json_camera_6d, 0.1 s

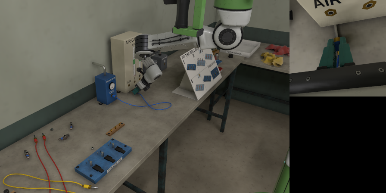R -60 -33 1634, -53 49 69, 57 -41 72, 12. Base. Camera 798, 0 -87 -49
{"arm": {"position": [-0.060, -0.033, 1.634], "rotation": [-0.631, -0.773, 0.060, 0.566, -0.407, 0.717], "gripper": 0.012}, "base": [0.000, 0.000, 0.000]}

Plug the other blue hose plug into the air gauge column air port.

{"arm": {"position": [-0.055, -0.041, 1.625], "rotation": [-0.631, -0.774, 0.060, 0.566, -0.406, 0.717], "gripper": 0.000}, "base": [0.000, 0.000, 0.000]}
